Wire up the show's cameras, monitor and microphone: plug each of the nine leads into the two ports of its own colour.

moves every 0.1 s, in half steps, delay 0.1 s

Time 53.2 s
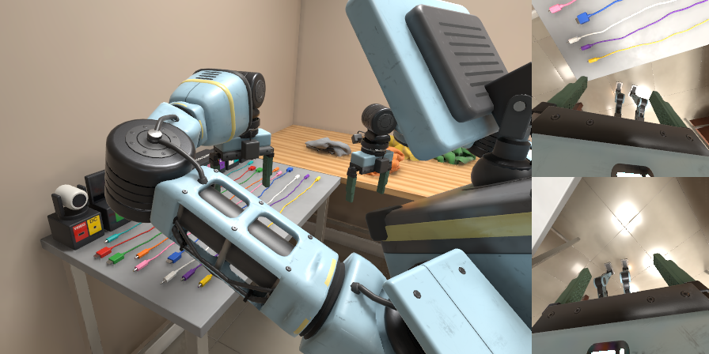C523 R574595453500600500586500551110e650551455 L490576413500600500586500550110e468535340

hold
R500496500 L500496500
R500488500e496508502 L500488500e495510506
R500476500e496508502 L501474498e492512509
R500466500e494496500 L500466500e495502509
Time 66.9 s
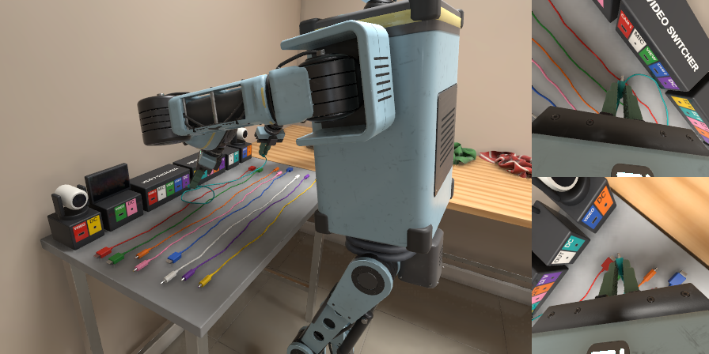C523 R499608577473589537588507547011e586538574 L448609491455589503494494600012e452538421

R476496487500466496500 L551500595496536497500e533500575
R470494488501466497500 L549498596496536497500e537500573
R470496488501464497500 L547500595497536499500e540500572
R466510494502464495500 L532512582496536500500
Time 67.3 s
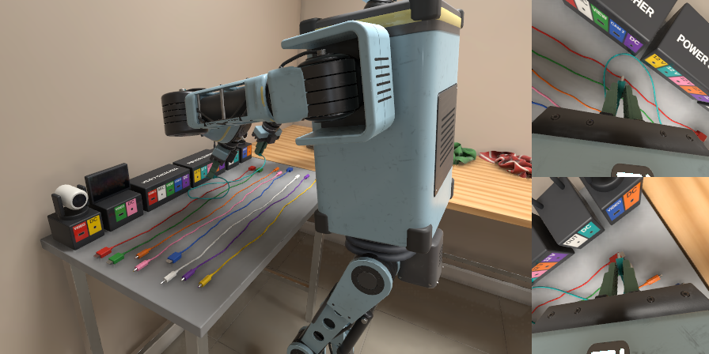C523 R494606574467590530573503568011e583536574 L458608512458590512521497598012e460538437

R461522503502466495500 L514524568496536500500
R460534510501468497500 L491536551496532497500
R460536514501472497500 L475538536499526498500
R470526512502482499500e471504489 L476530520499518498500
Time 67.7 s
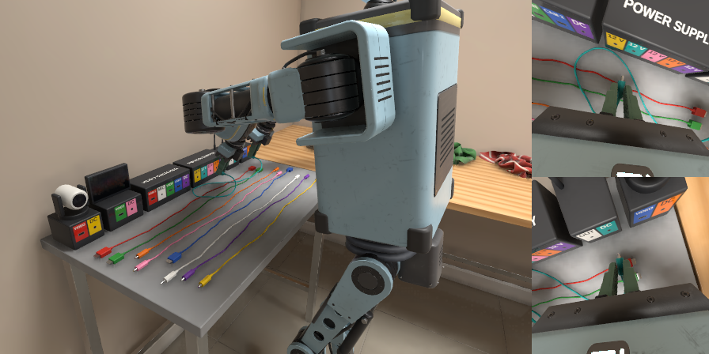C523 R486612575464591522554501584011e577538572 L460614525462591519544500590012e466541444

R482514508502492499500 L485516509
L494504505500502500500
hold
R500500500
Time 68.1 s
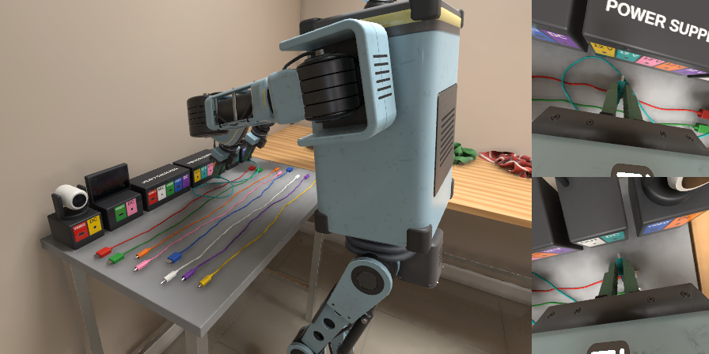C523 R482615576464591520549500587011e574538571 L457617528464591521550500587012e468542444

hold
L497500499
hold
hold
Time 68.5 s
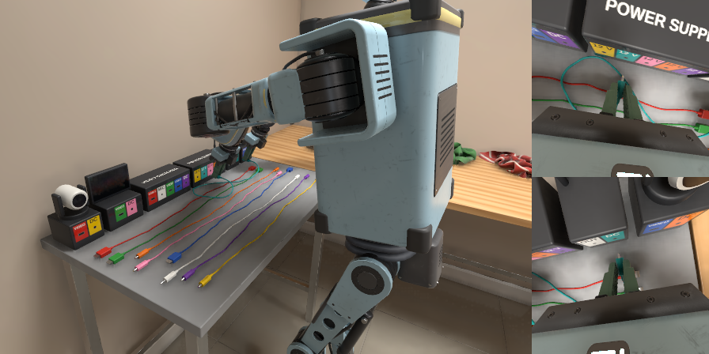C523 R482615576464591521549500587011e574538571 L457617527464591521549500587012e468542444

hold
R491500504 L489500505
R482502508 L478502510
R478502510 L473502513500502500500
R481502511 L475502512
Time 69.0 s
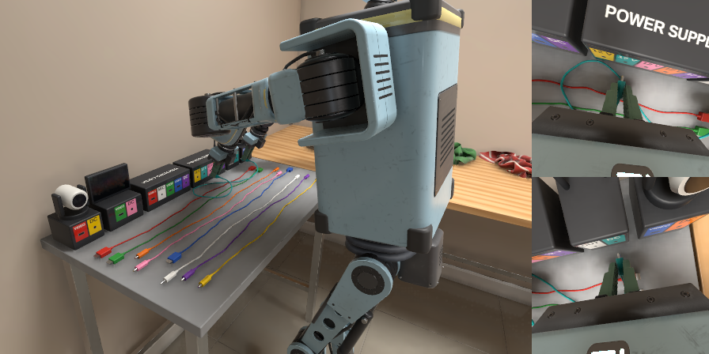C523 R480615577464591520549500587011e572539570 L454617529464591521550500587012e469542445

R482500508500498500500 L479500512
R485500509 L485500509
R483498510 L483500510
R479498512 L478500510
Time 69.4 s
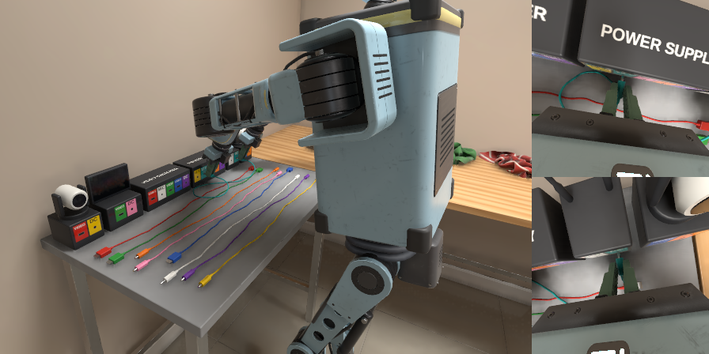C523 R476615579464591520548500588011e568539568 L450618531464591521550500586012e471542447

R474498515 L474500515
R470498516 L468500517
R474500515 L470500516
hold
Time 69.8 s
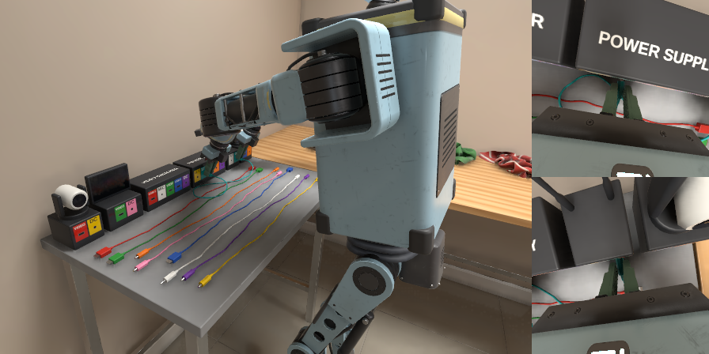C523 R475616580466592519548500588011e565540566 L448618532466592519550501587012e474543450

R479498512503500507500
hold
hold
R484498508 L484500508
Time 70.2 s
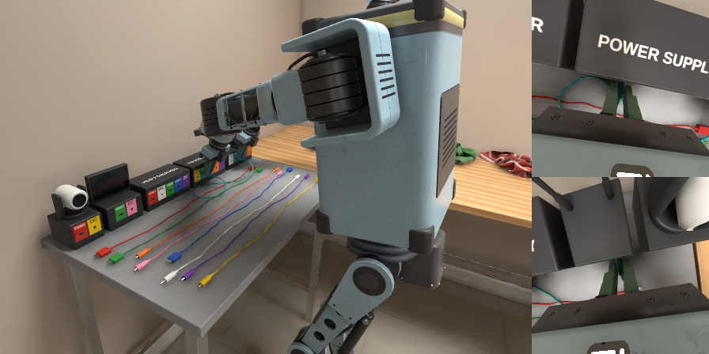C523 R475616580466592519548500588011e565540566 L448618532466592519550501587012e474543450

R491498504 L488500503e488492493
R496498502 L496500500
R501498497 L501498497
R503498496 L501498497
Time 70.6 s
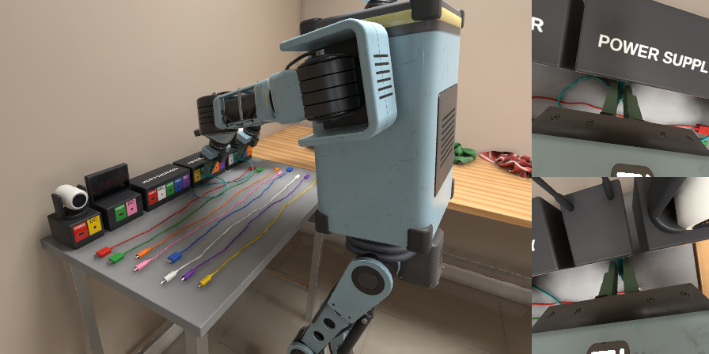C523 R475615581464591520548500588011e567540568 L448618532465591520550500586012e471542448

hold
hold
R503498496500500500510 L501500497500500500510
R503498496499500498508 L501500497500500500507
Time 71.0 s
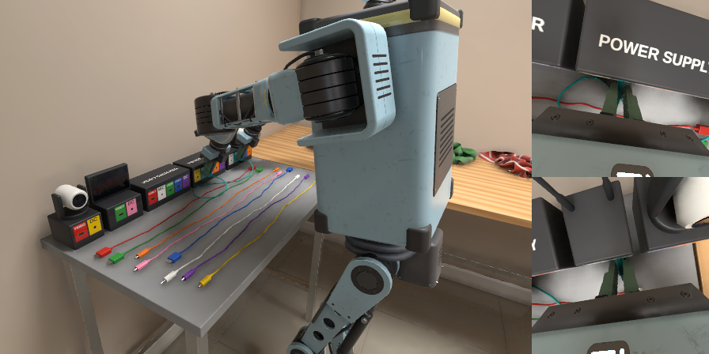C523 R475615581463591520548500588011e567540568 L448618532464591521550500586012e471542448

hold
R500500500
R500498500 L502498499
R504488498 L505488497500498500500
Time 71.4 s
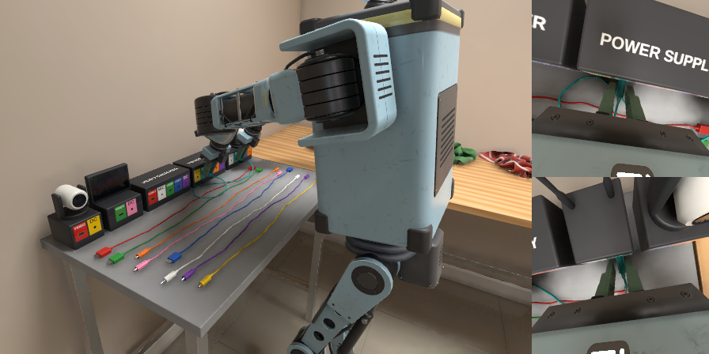C523 R475615580464591520548500588019e568540568 L448618532464591521550500586019e471542448

R510476498501504502500 L508474494500496500500
R520466495501514502500e518478516 L513462485500492500500
R529464495500522500509e521474517 L514458474500484500513
R535470499499530498500 L509464463500478500500
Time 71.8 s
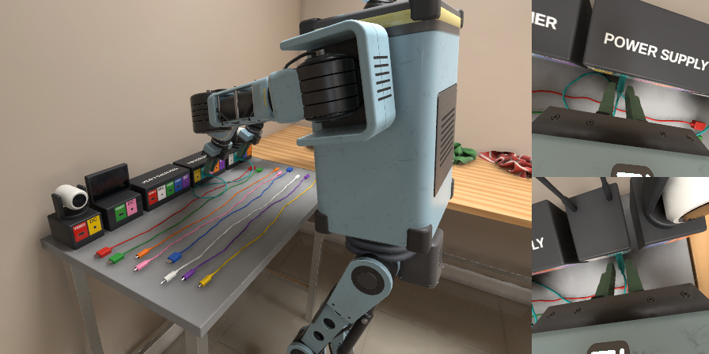C523 R478610579464591523554500584019e571536571 L450612529463591519546500589019e466538445

R539480504499536498500 L504472456500476500500
R537484505500538500500 L499482452500474500500
R538484506500538500500 L494486450498474501500
R539488508500538500500 L487492449498474501500e479490474
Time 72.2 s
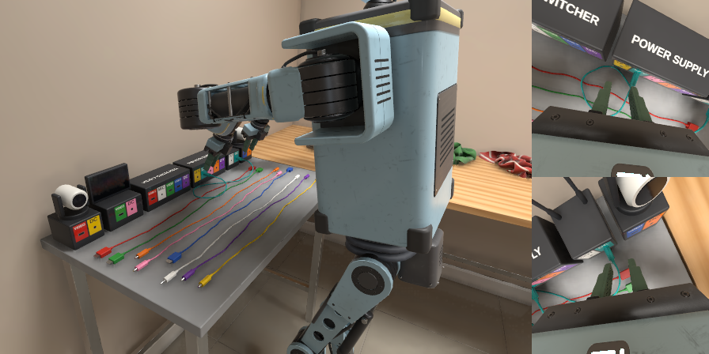C523 R486605580472591531574500567028e575534573 L451607520460591513529499596032e461536439

R539492513500538500500 L483494449500472500500e480490472
R538496515500536500500 L483496449500472500500e482496471
R541496516500536500500 L483496449500474500500e482498471
R541498516499538498500 L483498449498474501500
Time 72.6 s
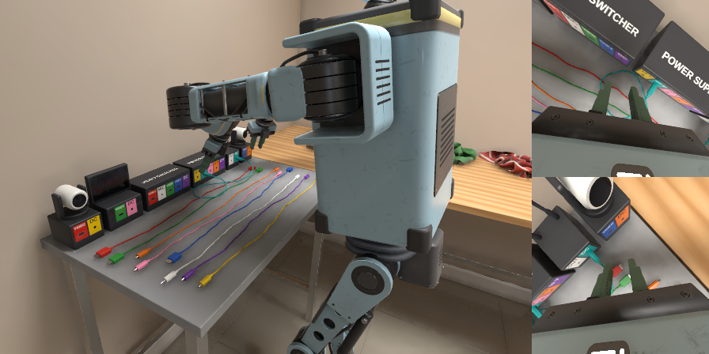C523 R495603583481591538590500544028e579534574 L448605509458591504509499600032e457535433

R538496515500538500500 L481496449498474501500
R538496515500536500500 L483496449500474500500
R541496516500536500500 L482498447500474500500
R541496516500538500500e511494504 L483496449500474500500
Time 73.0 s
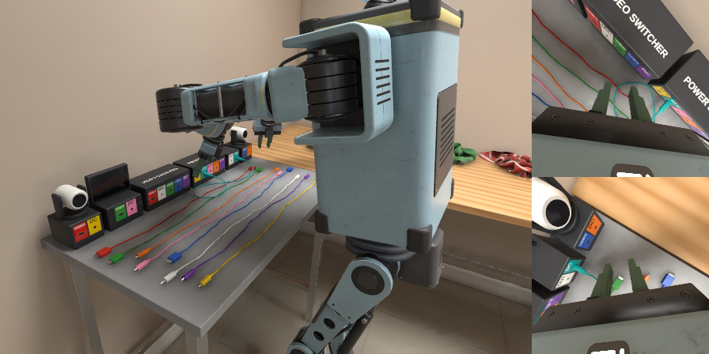C523 R503603586492591542598500518028e582535574 L444605497458591496490500599032e453535426

R540496514500538500500 L483496449499474498500
R540496514500538500500 L483496449499474498500
R542496514499538498500 L484496448500474500500e488494470
R540496514499538498500 L485496450500472500500e488494470
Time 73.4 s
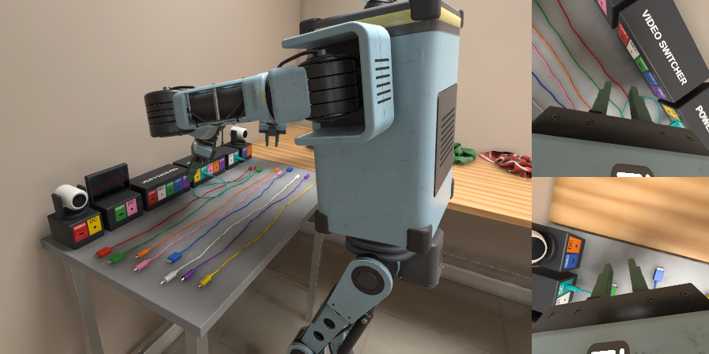C523 R512602589504591542599500489028e584534575 L440604486460591488471500596032e450535418

R540496514500538500500 L483496450498472501500
R542498514500536500500 L484498448498474501500
R540496514500536500500 L483494449500474500500
R539498513500538500500 L483498449500474500500
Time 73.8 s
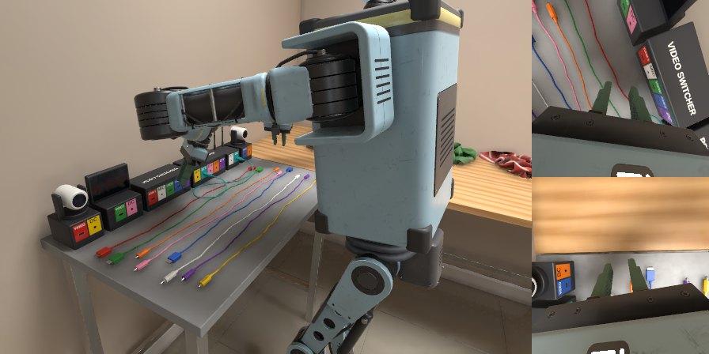C523 R521601592515591539593500463028e588534575 L437603475463591480452500588032e448535411

R544502513502538499500 L484504448500474500500
R546512514502538499500 L484514448500474500500
R547522516500534500500e519502502 L483522450500474500500e497504470
R539524513500528500500 L488524461500480500500
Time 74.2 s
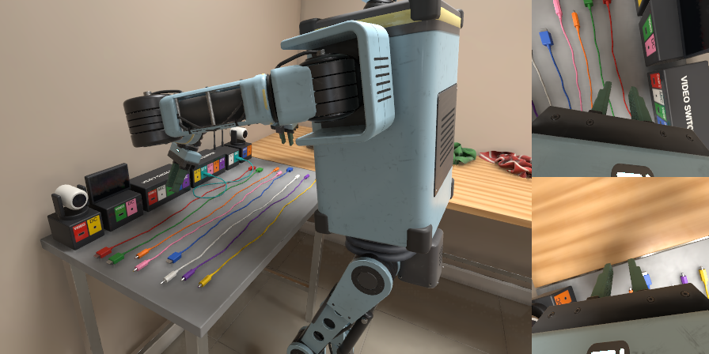C523 R530603594526590534579500438028e591535576 L433605464468591473436500577032e447536404

R525518510500518500500 L493516475500488500500
R512512503500508500500 L496510486500494500500
hold
R500498500500500500500 L500500500
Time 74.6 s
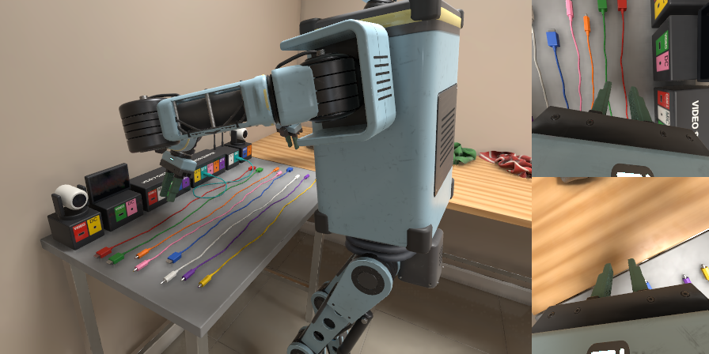C523 R535606596530590531571500430028e593536576 L432608459470591471430500571032e447537401

hold
B500500501
B500502510
B500506527
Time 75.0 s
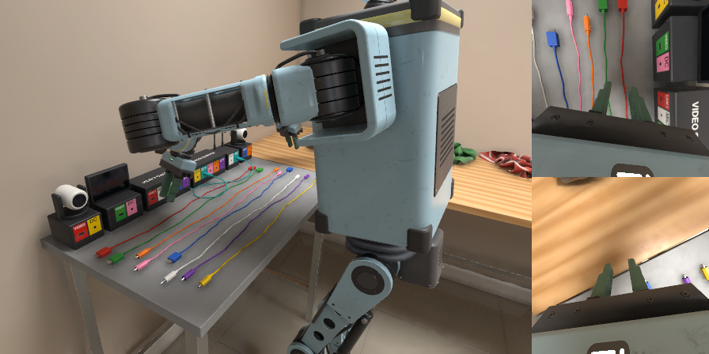C523 R534606596529591531572500430028e591536576 L432608458470591470429500570032e447537400

B500510544
B500512556
B500513562
L500500500 B500512559
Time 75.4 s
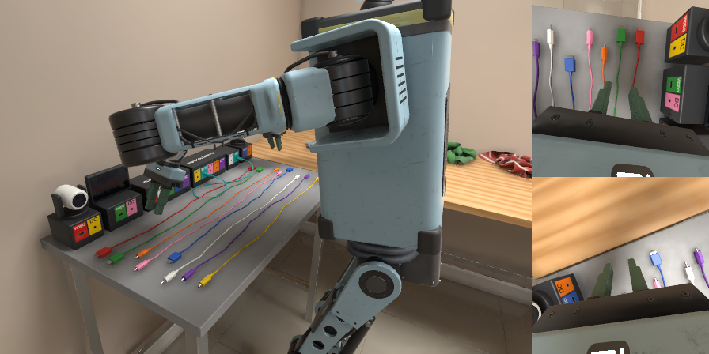C523 R507606585524590535582500442028e568536574 L428608432475591466419500559032e453537378

B500510550
B500507534
B500503516
hold
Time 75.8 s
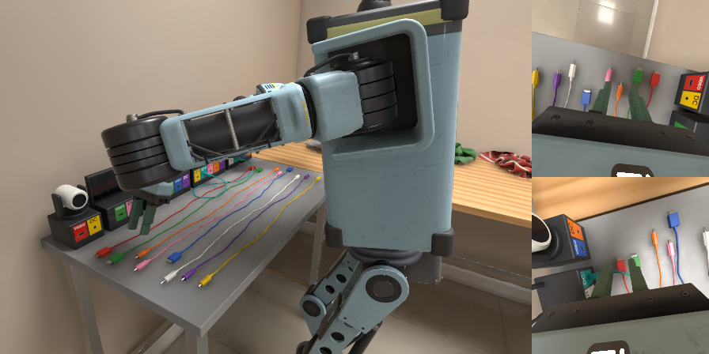C523 R490606574521590538587500451028e551536570 L428608414479591464413499550032e458537363

L501498504498500500500
R500502502
hold
hold
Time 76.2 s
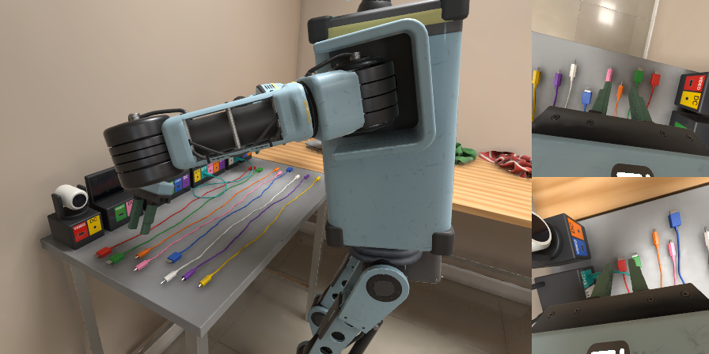C523 R491606575521590537587500451028e552536571 L428608415479591463413500550032e458537364

hold
hold
hold
hold
hold
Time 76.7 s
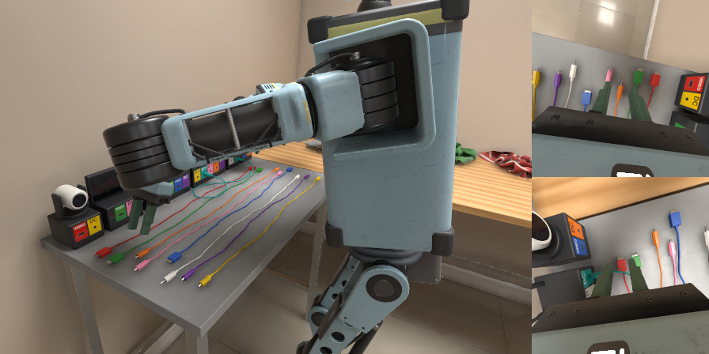C523 R491606575521590537587500451028e552536571 L428608415479591463413500550032e458537364

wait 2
R500504500 L486504502
R498510500 L472510505
R498518500 L455516508
R496522499 L442520508
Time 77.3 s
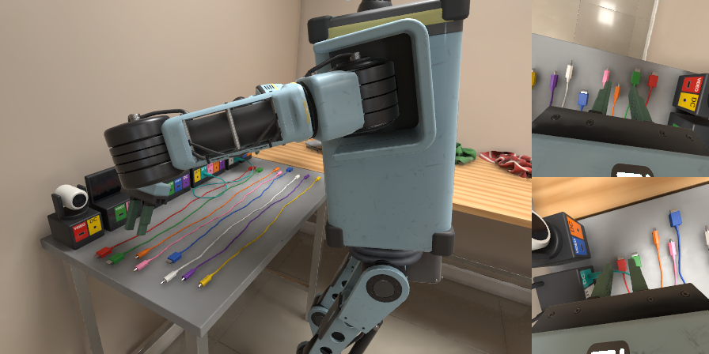C523 R491607575521590537587500451028e551537570 L424609416479591463413500550032e458538367

R496522499 L437522509
R496522501 L437522509
R498522500 L439522508
R498524498 L445524509
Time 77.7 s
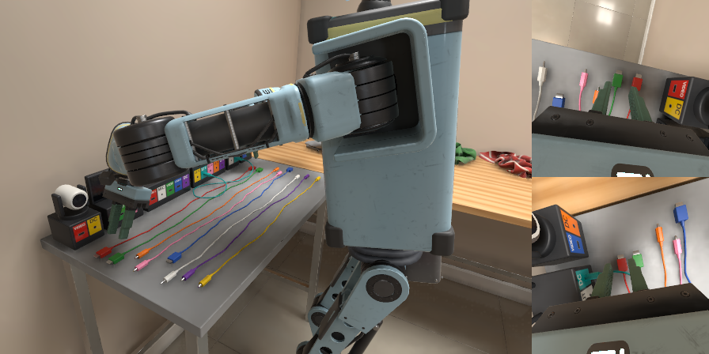C523 R490612575521590537587500451028e550539569 L410614418479591463413500550032e458540376

R496524499 L461530507
R498526500 L478534504
R500532500 L490538500e506512521
R500536500 L496538501
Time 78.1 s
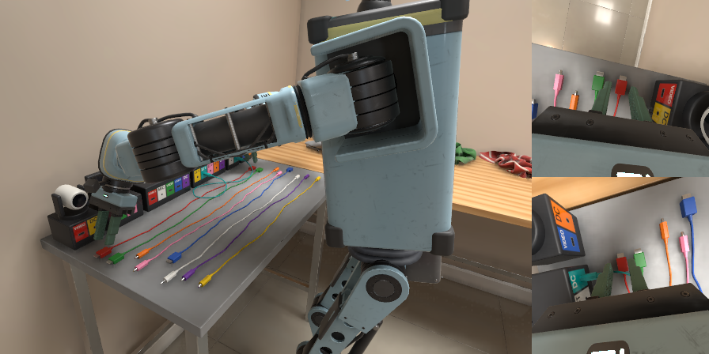C523 R489617575521590537587500451028e549542568 L403620419479590463413500550032e460544384

R502536500 L498530500502500500500
R504532501 L500522502
R504522501 L498510500
L500504500
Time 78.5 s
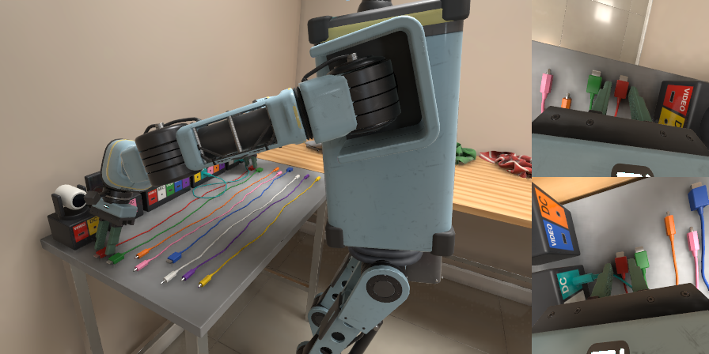C523 R489623575520590538587501451028e548544566 L403626419479591464413500550032e461546386

hold
hold
R500502500498500500472 L500500500500500500468
hold
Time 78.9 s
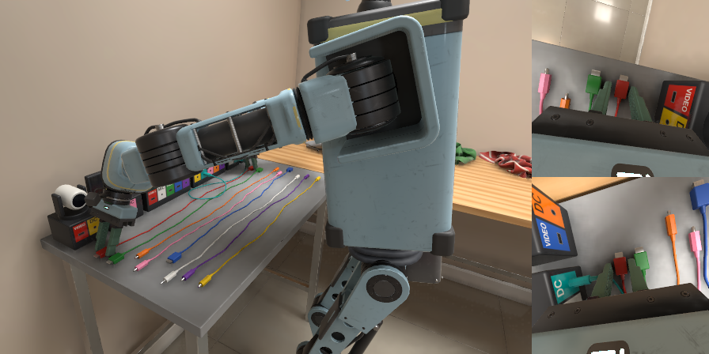C523 R489624575520590537587500451028e548544566 L403626419479591464413500550032e461546385

hold
hold
hold
hold
R500488500500498500500 L500490500500502500500
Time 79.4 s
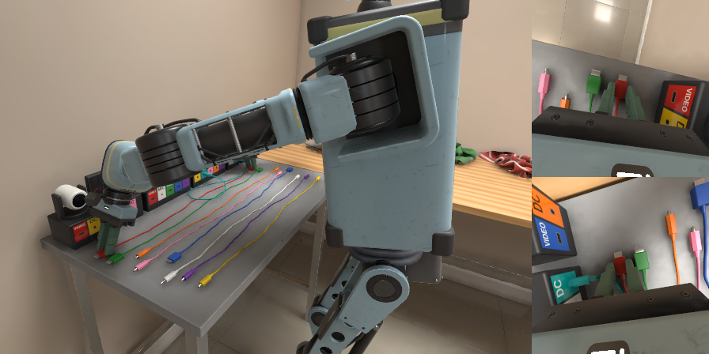C523 R489624575520591537587500451019e548544566 L403626419479591464413500550020e461546385

R499474496500494500500 L502478498500506500500
R499454480500486500500e508474513 L504468497500514500500
R499440458500478500500e509468515 L505468495500522500500
R495438434500472500500 L505474495500530500500
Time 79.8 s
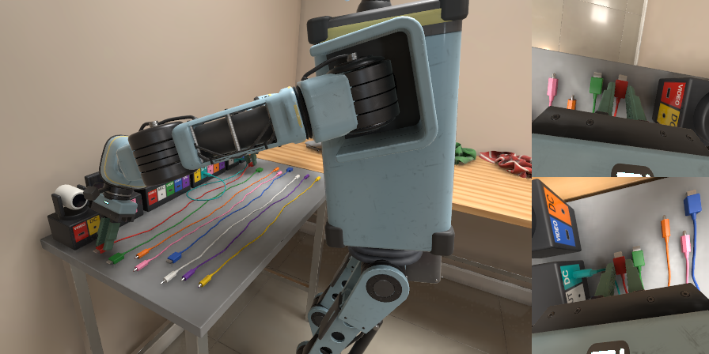C523 R489615571516591539592501460019e550540569 L403621418475591466419499558020e459542379

R486450417500466498500 L505484495500534500500
R466470408500464498500 L505486495500536500500
R450486405500466500500 L503484495500536500500
R441496404500466500500e437506462 L505486495500536500500e498480462
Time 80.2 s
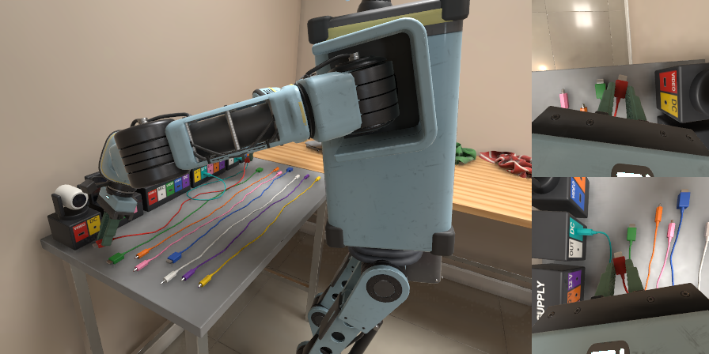C523 R483607552506591542599500485019e544539566 L405617417467591474437500577020e458540369

R441498402500464500500e434504458 L505486495500534500500
R441498402500464500500e435506454 L505486495500534500500
R441500400498466500500e437510450 L508488497500536498500
R439498403498466502500e440506445 L508486497500536500500
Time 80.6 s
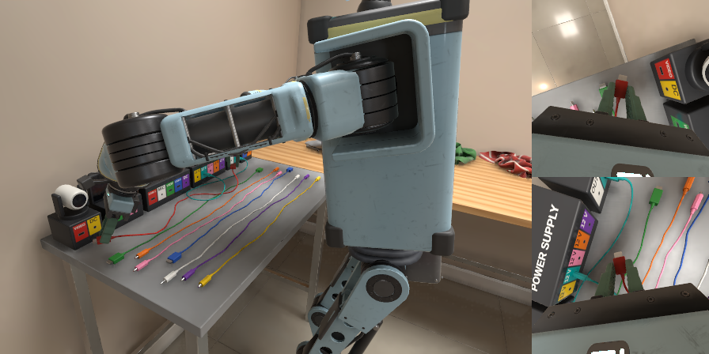C523 R470607531495591542599500511019e530541556 L406614416462591483459500591020e458536361

R441500402500464502500e441504441 L506484497500536500500
R441498402500464502500e443502437 L505484495500536500500
R443500400500464500500e446504434 L507490495500536500500
R441498400500466500500e450500431 L502490498500534500500
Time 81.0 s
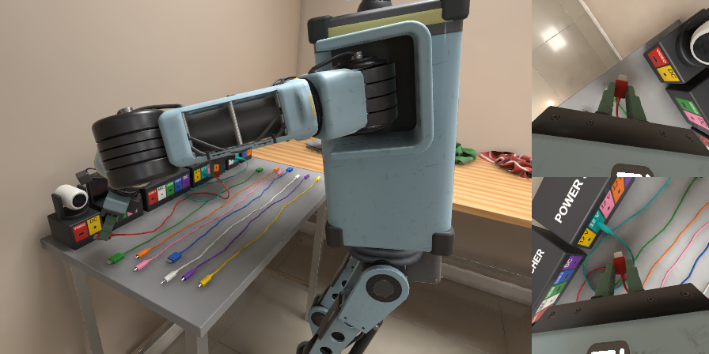C523 R457607510484591539593500537019e517541543 L407611415458591494485500599020e459533354

R441498400500464502500e453498427 L494490501500534500500
R441496400498464502500e457498426 L486492502502536500500
R441498400498464500500e461498423 L483494505502536500500
R443502402500466500500e464498419 L483498505500536500500
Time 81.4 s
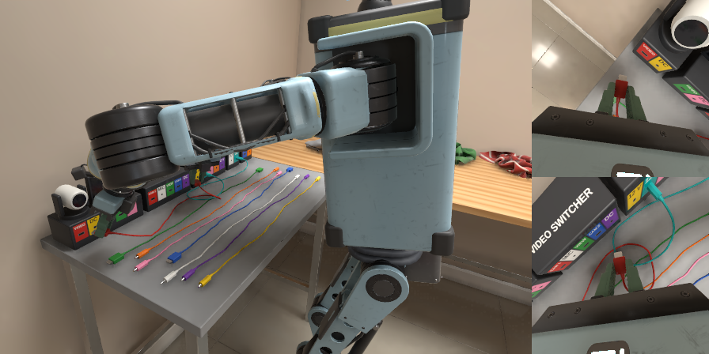C523 R444606488475591533580500560019e508541526 L405610416459591505511499599020e460531350

R442500408500466502500e470496420 L481498507500536500500
R440510433498464502500 L475510510500536500500
R443526461498464502500 L470526515500534500500
R447536489500468502500 L465536520500532500500
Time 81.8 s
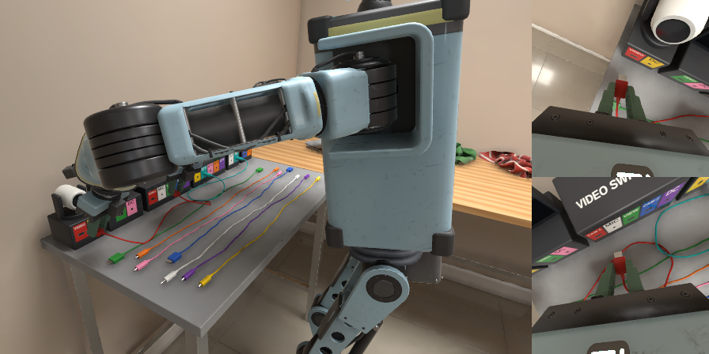C523 R431609473467591525562501578019e503541512 L400612418462591516537499593020e460531351

R452536506500472502500 L463536522500528500500
R465526512500482502500 L472526517500518500500
R481514509 L484514511500508500500
R493506505500498500500 L493504505
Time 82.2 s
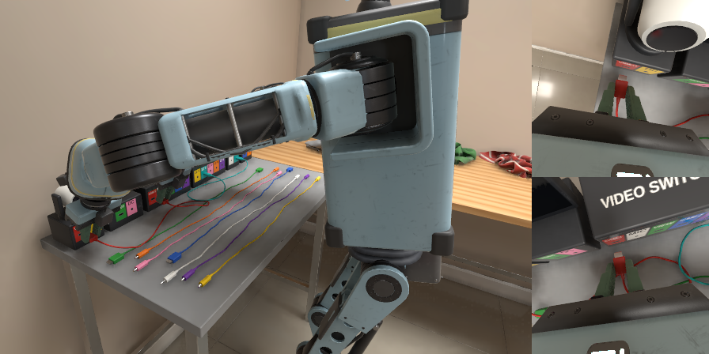C523 R424615475463590521551501586019e503544508 L394618422464591521550499587020e459535357

hold
hold
R500500502
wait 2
L500500500500502500500
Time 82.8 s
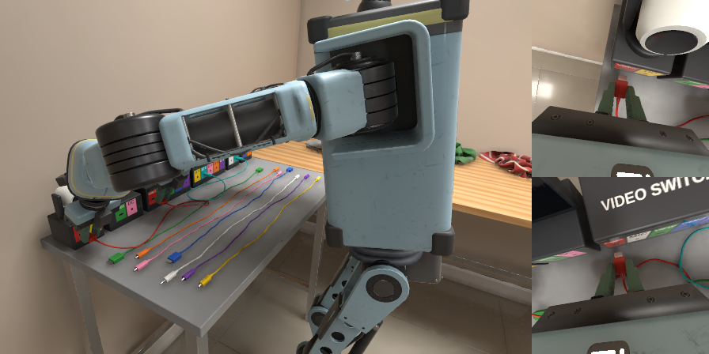C523 R423615475463591521550501586019e503544508 L394618422464591521550499587020e459535358

hold
hold
R496502503 L498502500498500502500
R490504504 L494502503
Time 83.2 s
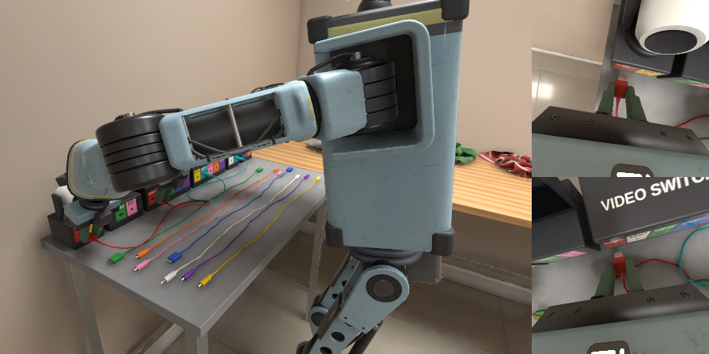C523 R423615475463591521550501586019e503544508 L394618422464591522551499586020e459535358

R488504504 L495502505498500500500
R489502506 L495500505498498500500
R487500506 L491500506
R485500507 L487500508
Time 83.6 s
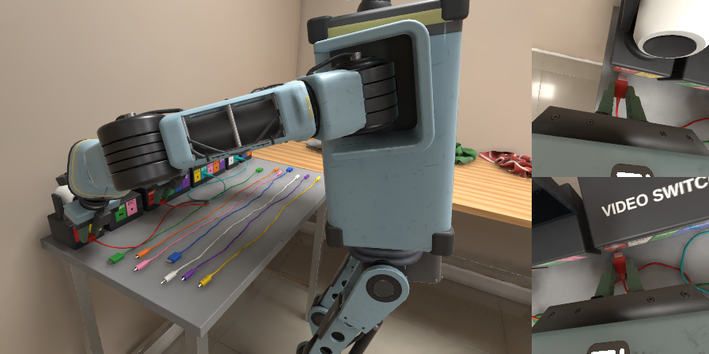C523 R421616476463591521550501586019e503544505 L392618423463591520550501587020e459536360

R483500509502500500500 L484500511
R480500512 L480500512
R472500515 L476500514
R468500517 L472500517
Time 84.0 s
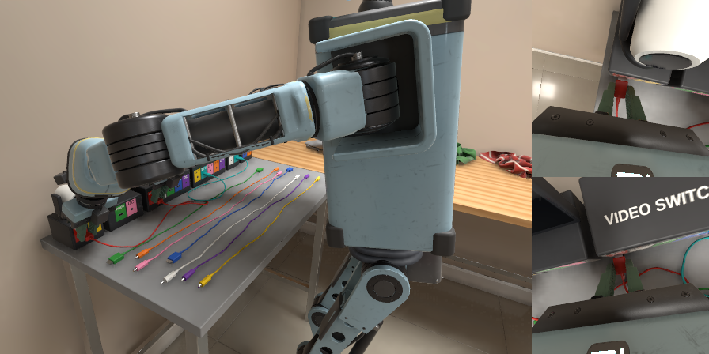C523 R419616477465591521551500586019e502544501 L390618424464591519550501587020e458537364

R474500513 L472500517
hold
R474500513
hold
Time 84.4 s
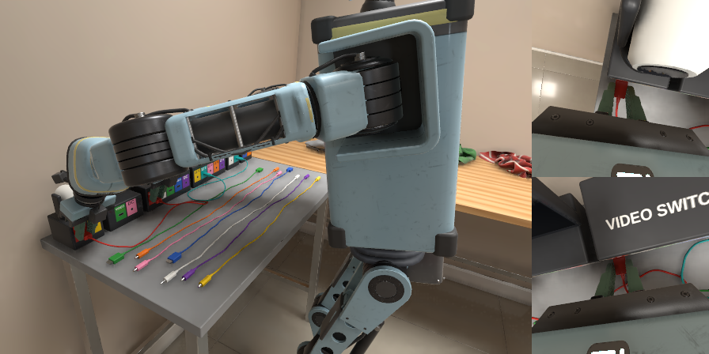C523 R418616478467592520550499587019e502544499 L389618424465592518550502587020e458537366

R476500512
R481500509 L485500509e498492500
R489500506 L491500506
R496500501 L498500502
R502500500 L502500500
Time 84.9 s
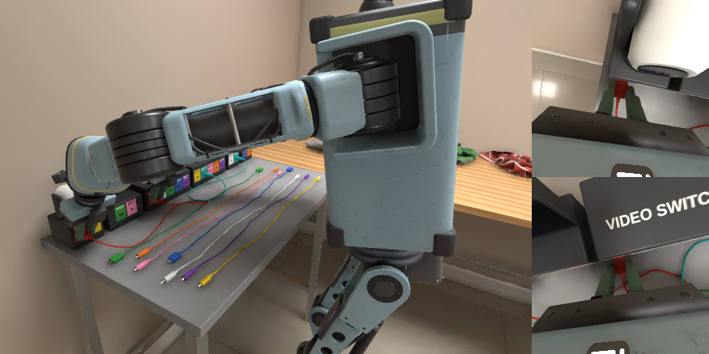C523 R418616478465591521550500586019e502544502 L389618424464592519550501587020e458536364

R504500497 L504500499
hold
hold
R504500499500500500510 L504500499500502500510
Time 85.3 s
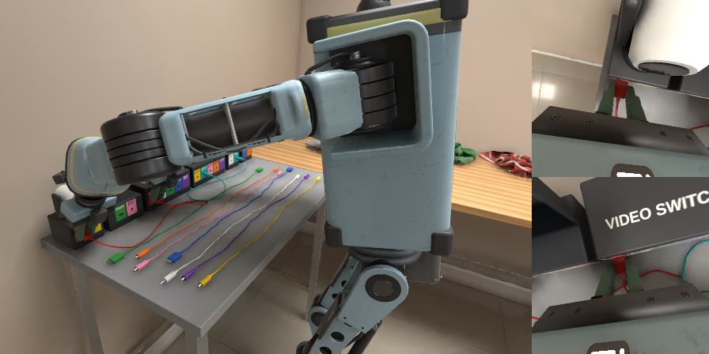C523 R418616478463591521550500586019e503544503 L389618424463591520550501587020e458536363

R504500499500500500507 L504500499500502500507
hold
R500498500
R498498500 L500496498
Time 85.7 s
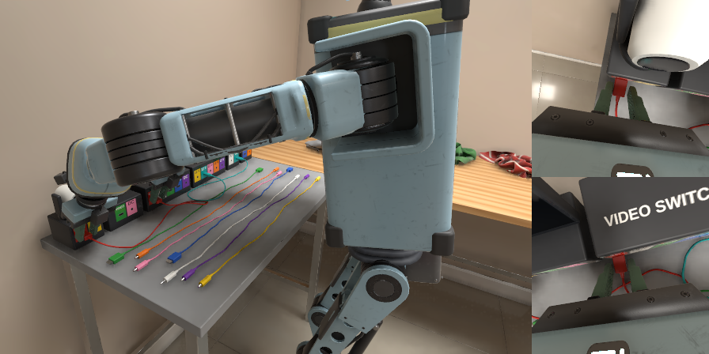C523 R419616478463590521550500586026e503544503 L390618424463591520550501586027e458536363

R504488497e495488507 L504488497500498500500
R512476496500504500500e495480519 L507476495500496500500
R529460503500512500500 L513468492500488500500
R547454514500522498505 L518468489500478500505
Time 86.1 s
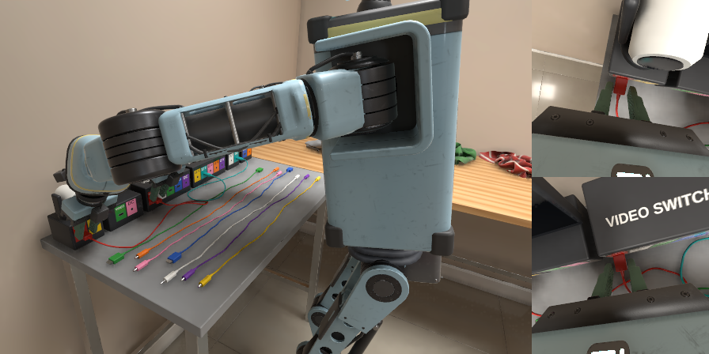C523 R421613477463590522552500585026e502541508 L391615423463591519548501588027e458533360

R561460538498530498500 L516472489500468500500
R571474561498536498500 L517484491500464500500
R572492581500538498500 L515494491500462500500
R568500590500538500500e532498580 L513494492500462500500
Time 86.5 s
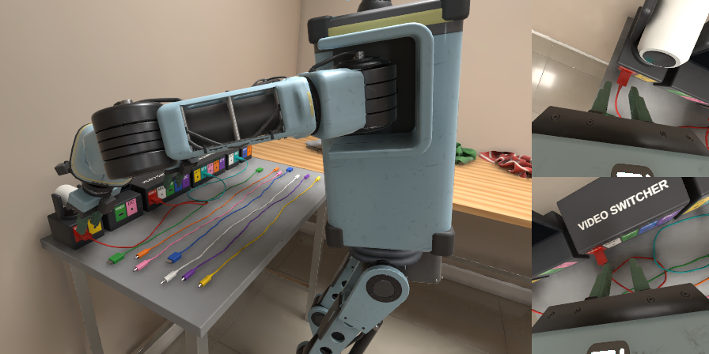C523 R434605486469591529570501572031e506540524 L395610421459591510527501596032e458531358

R567504594500538498500e535498577 L513494492500462500500
R566502592500538498500e539500575 L515492491500462500500
R568504592500538498500e544504570 L515494491500460500500
R566502592500538500500e548502567 L515492491500462500500
